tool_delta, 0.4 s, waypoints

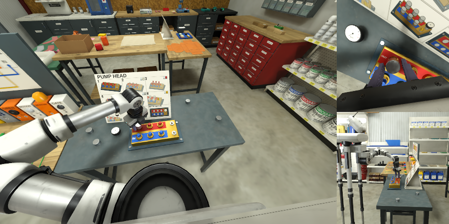R -166 521 347, -11 99 10, 64 -1 77, 44. Base. Head -7 50. Camera 606, 0 76 65, 100 0 0

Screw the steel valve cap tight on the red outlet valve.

R501501499504485453500 B500500500
